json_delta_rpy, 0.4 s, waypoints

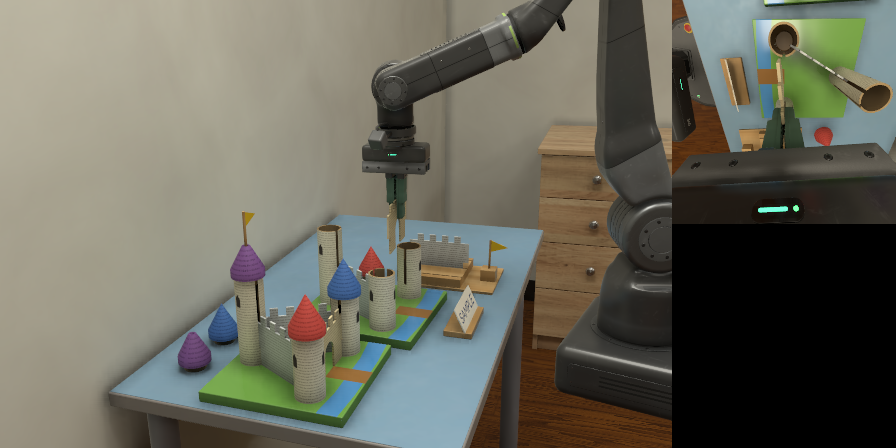R 461 129 205, 0 -1 -100, 97 24 0, 2. Base. Camera -134 1216 566, 53 -79 -30, -84 -55 -3

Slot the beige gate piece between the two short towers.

{"arm": {"position": {"x": -1.0, "y": 8.4, "z": -11.5}, "rotation": {"roll": 0.3, "pitch": -0.3, "yaw": -4.5}, "grip": 0.00}, "base": {"forward": 0.0, "left": -0.2, "turn_left": 0.0}}
